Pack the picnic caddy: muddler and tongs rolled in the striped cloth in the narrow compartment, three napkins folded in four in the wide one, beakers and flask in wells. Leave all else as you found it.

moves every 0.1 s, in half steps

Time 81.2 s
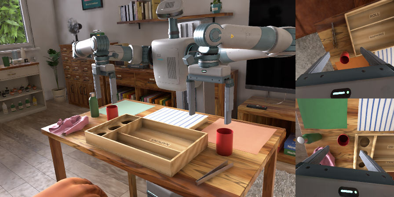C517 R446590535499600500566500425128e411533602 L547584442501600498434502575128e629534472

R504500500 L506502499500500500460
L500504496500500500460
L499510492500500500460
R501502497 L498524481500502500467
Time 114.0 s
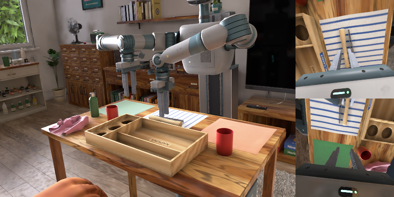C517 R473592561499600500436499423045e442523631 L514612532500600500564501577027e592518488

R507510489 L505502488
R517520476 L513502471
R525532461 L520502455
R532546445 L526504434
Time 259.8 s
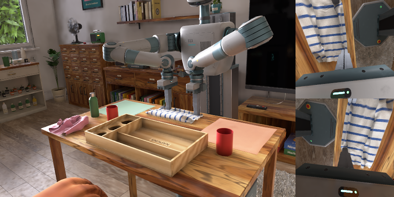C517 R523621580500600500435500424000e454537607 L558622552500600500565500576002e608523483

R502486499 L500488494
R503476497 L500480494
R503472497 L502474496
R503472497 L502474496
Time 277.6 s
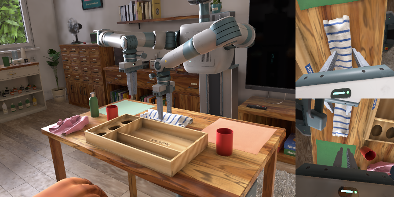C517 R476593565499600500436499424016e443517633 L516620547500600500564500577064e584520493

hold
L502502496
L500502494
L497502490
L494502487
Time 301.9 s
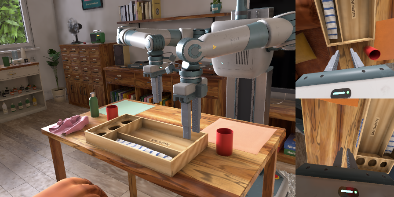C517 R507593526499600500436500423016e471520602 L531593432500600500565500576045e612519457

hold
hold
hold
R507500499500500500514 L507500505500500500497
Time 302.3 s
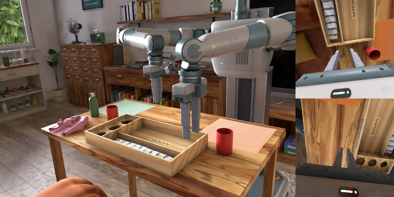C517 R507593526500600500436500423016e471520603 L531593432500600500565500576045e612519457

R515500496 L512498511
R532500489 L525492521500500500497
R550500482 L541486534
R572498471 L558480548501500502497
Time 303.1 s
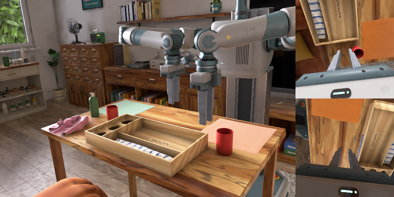C517 R527592518499600500436500423030e476519587 L547588446499600499564501577030e630511449

R591510469e536488424 L599496553502500499500
R586516473e535490429 L604504547
R583520475 L607512544
R582520476 L608514540
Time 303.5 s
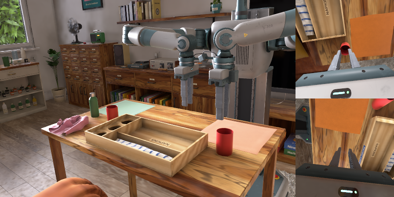C517 R541595513499600500436500423030e482518574 L564589454499600500564501577030e646508446

R582520476 L608516540e592488489
R580520478 L607516539
R579522479 L604516541
R573524481 L600522542
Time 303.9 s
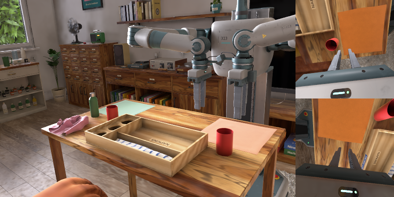C517 R555598509499600500436500423030e489520563 L581591460499600500564501577030e661508444

R566528482 L591530544
R557530484 L578542547
R548534489499500498500 L568552550
R540536492 L559562552e532520497
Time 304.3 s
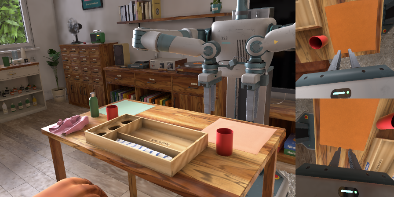C517 R564603506500600500436500423030e495523554 L594598467499600500564500577030e672511443

R535540495 L552566553e522520498
R529542494 L545566548
R525544495 L539566543
R519546498 L528562531
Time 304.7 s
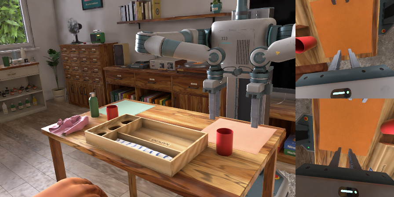C517 R569609505500600500436500423030e499528550 L602608475500600500564500577030e675516442

R513548500 L519558523
R504546502 L509550514
R503542503e502514496 L504542507
R500530503e502504499 L500530503
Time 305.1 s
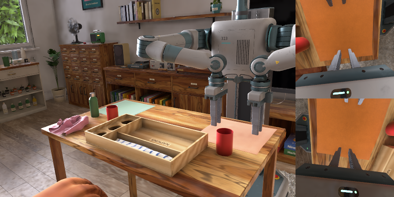C517 R570616505500600500436500423030e500533549 L603616477500600500564500577030e675522441

R501518502 L501520502
hold
R500504503 L500504503
hold
hold
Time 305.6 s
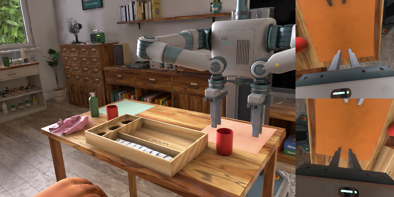C517 R570618504500600500436500423030e500534548 L603618477500600500564500577030e675523441

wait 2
R498502504 L498500504
L497500505
hold
R498502504
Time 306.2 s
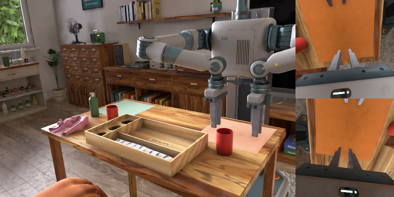C517 R570618505500600500436500423030e500534549 L603618477500600500564500577030e674523441

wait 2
R500500503
hold
R500504503 L498504501
R498508501 L498508501
R500516500 L498516501
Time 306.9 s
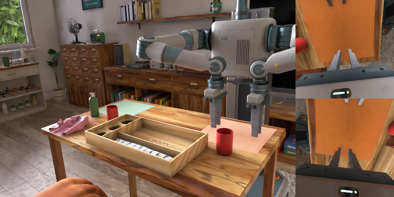C517 R570618505500600500436500423030e500534549 L603618477500600500564500577030e674523441

R500520500 L500522500
R500520500500502500500 L500522500
R500516500 L500518500
L498510501497500500500
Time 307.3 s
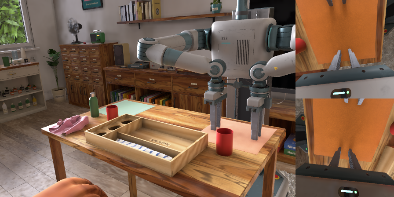C517 R570621505500600500435500424030e500536549 L603621477500600501564500577030e673525441

hold
hold
hold
R498504501500500500497 L498504501500500500497
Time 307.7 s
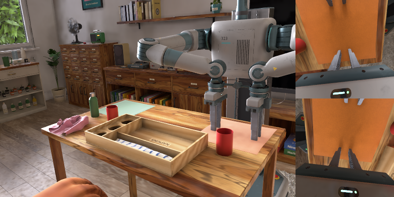C517 R570622505500600500435500424030e500536548 L603622477500600500564500577030e673525441

hold
R500504503500500500497
L501504502500498500497
R500504503500500500497
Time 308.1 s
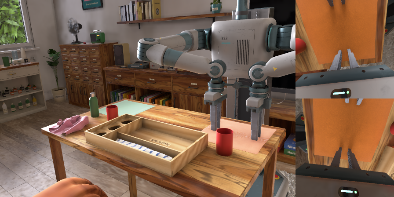C517 R570622505500600500435500424025e500536548 L603622477500600500564500577025e672525441

L501504502500500500497
R500504503500500500497
L500504503500500500497
R500504503500500500497
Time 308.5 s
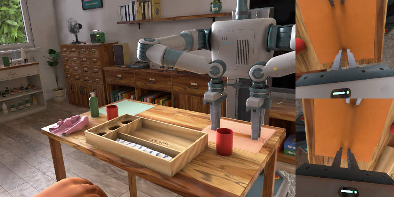C517 R570622505500600500435500424020e500536548 L603622477500600500564500577020e673525441

L500504503500500500497
R500504503500500500497
L501504502500500500497
R500504503500500500497
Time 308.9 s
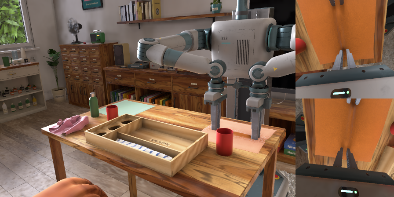C517 R570622505500600500435500424015e500536548 L603622477500600500564500576015e673525441

L501504502500500500497
R500504503500500500497
L500504503500500500497
R500504503500500500497
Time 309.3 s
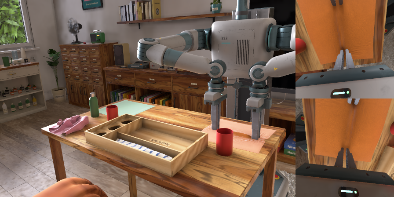C517 R570622505500600500435500424010e500536548 L603622477500600500564500576009e673525441

L500504503500498500497
R498504501500500500497
L501504502500500500497
hold
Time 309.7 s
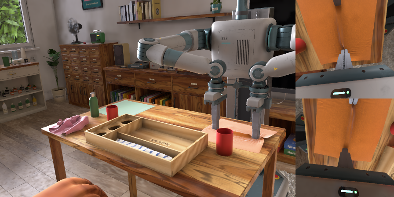C517 R570622505500600500435500424000e500536548 L603622477500600500564500577002e673526441

hold
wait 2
R500500503 L501502502499500498504
R500494503 L501496502
R501482504 L500484503e503474500
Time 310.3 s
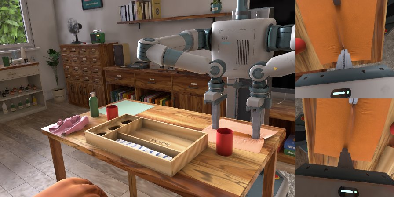C517 R570621505500600500435500424000e500536548 L603621477500600500564500577002e673525441

R501468504 L501468504e507462502
R501452507 L502450506
R501440507 L504440507
R502434509 L502434509
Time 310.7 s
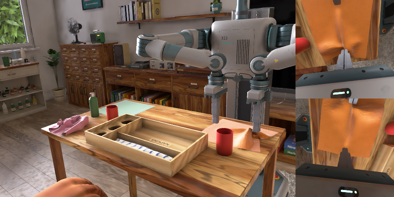C517 R570613505500600500435500424000e499531549 L603613477500600500564500577002e674520441

R499430508 L502432509
R500430510 L499428508
R499430508 L500428510
R500430510 L500430510
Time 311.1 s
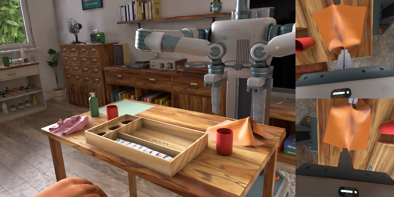C517 R570601506500600500435500424000e499524550 L603601478500600500564500576002e676514442

R499432511 L499432511e509450511
R497436515 L496436514e502448512
R491444520 L491442520
R484458531e485454528 L484456531
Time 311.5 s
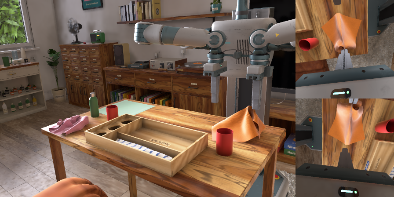C517 R569591509500600500435500424000e498517552 L602591480500600500564500577002e677507444

R478472542 L476472543
R471484553 L469486554500500500500
R466492559 L464492561
R461496563 L464498563
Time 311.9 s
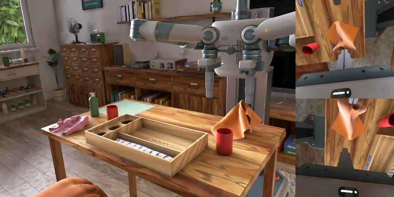C517 R564588517500600500435500424000e493513559 L598588489500600499564500577002e668503445

R463498565 L463498565e425474510
R463500565 L463500565e425472513
R463500565 L463500565e425472516
R463500565 L463500565e426474517
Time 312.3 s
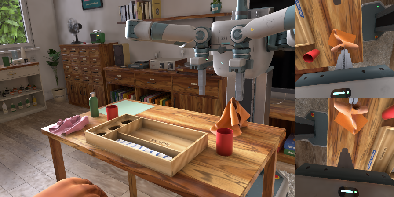C517 R558587527500600500435500424000e486513568 L592587499500600499564500577002e655500446

R466500562 L464500563
R468500555 L466500556
R473500546 L473500549
R481500534 L481500534
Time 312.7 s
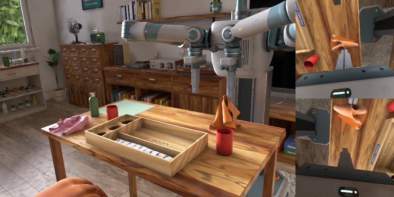C517 R553587536500600500435500424000e481513578 L586587508500600499564500577002e643498449

R489500522 L489500522
hold
hold
hold
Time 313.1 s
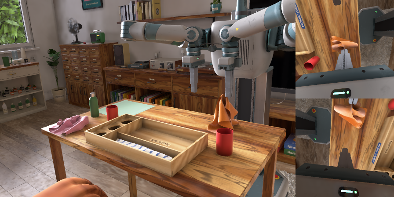C517 R552587537500600500435500424000e480513580 L585587509500600500564500577002e640497450

hold
hold
L503504500
R503502500
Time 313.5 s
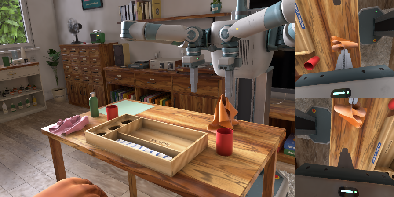C517 R552587537500600500435500424000e480513580 L585587509500600500564500577002e640497450

hold
hold
hold
hold
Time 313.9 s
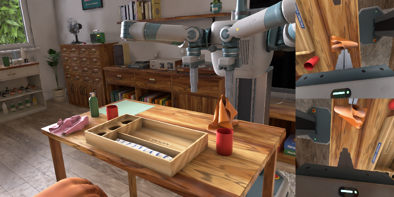C517 R552587537500600500435500424000e480513580 L585587509500600500564500577002e640497450

hold
hold
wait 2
R497502503500500500540 L500498500500498500500
R489502506 L496492498500494500500
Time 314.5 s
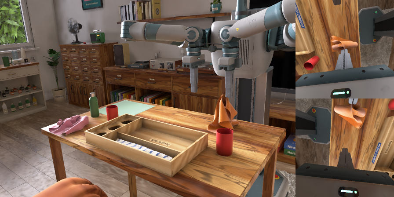C517 R552587537500600500435500424015e480513580 L585587509500600500564500577002e640497450

R476502512 L488478495500486500500
R460502518 L478464492500478500500
R442502524 L469448487500468500500
R428502529e467496589 L462438485498462501500
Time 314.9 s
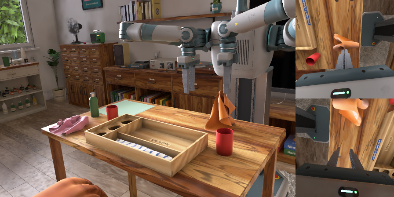C517 R545587540500600500435500424040e477514587 L581580507500600500553500585002e641494451

R420502532 L458432483498458501500
R417502532 L456428482500456500500e502444524
R419502531 L456430482500454500500
R423502530 L456432482500454500500
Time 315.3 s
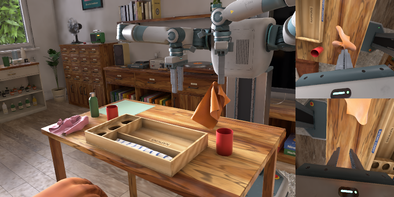C517 R531587545500600500435500424040e472516603 L574569504500600500530500595002e641486455

R432502525 L458444483498454501500
R441502520 L460454486500454500500
R452502511 L461468488500452500500
R461502506 L463478489501452502500
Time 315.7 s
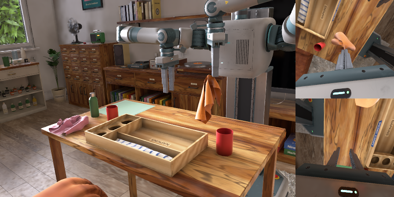C517 R521587548500600500435500424040e470518614 L567561502501600500504500600002e638481458

R467502501 L463484489498452501500e481472524
R470502501 L463486489498452501500e481472524
R472500500 L464486491498452501500e479472525
R470500501 L462488492500452503500e478476523
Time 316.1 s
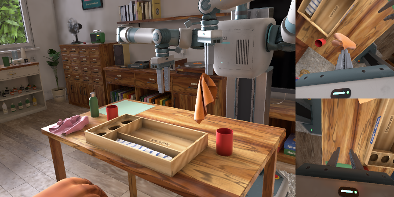C517 R516587548500600500435500424040e469519618 L560558500501600500477500597002e635478461

R472500500 L464488491500452503500e479478522
R470502501 L464488491500452503500e478480523
R472502500 L464488491500452500500e476480525
R470502501 L464488491500452500500
